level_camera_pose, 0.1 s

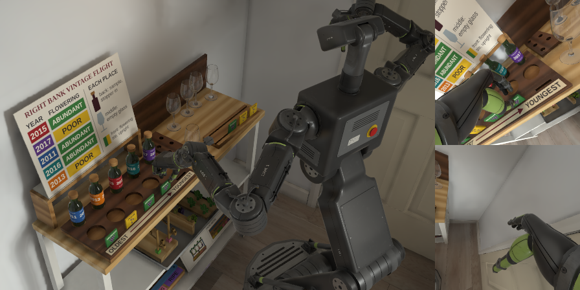R 501 925 1742, 0 100 0, -35 0 94, 96, tips 15 -12 123, 21 106 124, 4 106 125, -13 107 122, -28 104 102. L -125 1167 1205, -11 99 3, 79 11 -61, 17, tips 15 -31 125, 24 -62 125, 7 -62 125, -10 -41 64, -22 -40 57. Base. Camera 1256, 3 65 76, 100 -4 0
R625731685500600500465500594096t500500500i500500500m500500500r500500500l500500500 L469792551489599503579511439017t500500500i500500500m500500500r500500500l500500500 B500500500

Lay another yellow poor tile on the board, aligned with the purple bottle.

L471786558489599503579511439022t500503499i500497500m500497500r500500501l500500501
